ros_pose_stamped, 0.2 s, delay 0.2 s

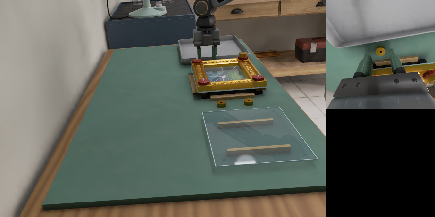R 605 -107 58, 0 0 -100, -96 -29 0, 44. Base. Camera 362 1163 448, 30 -86 -42, -95 -29 -8
pose: {position: {x: 0.6049, y: -0.1068, z: 0.0581}, orientation: {x: -0.804, y: 0.594, z: 0.000, w: 0.003}}
gripper: {position: 0.0437}
base: {forward: 0.0000, left: 0.0000, turn_left: 0.000}

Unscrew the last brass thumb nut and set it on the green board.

pose: {position: {x: 0.5950, y: -0.1045, z: 0.1095}, orientation: {x: -0.692, y: 0.722, z: -0.002, w: 0.003}}
base: {forward: 0.0001, left: 0.0000, turn_left: 0.000}
